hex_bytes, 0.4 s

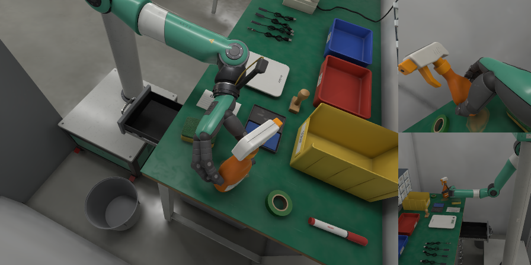R 122 453 178, 44 51 -74, -86 0 -51, 74, tips 20 6 154, 30 99 154, 5 101 154. Camera 1339, 9 86 51, 99 -11 0

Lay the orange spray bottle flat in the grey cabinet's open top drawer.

8188F445082371A71881C800800800800800800800800800
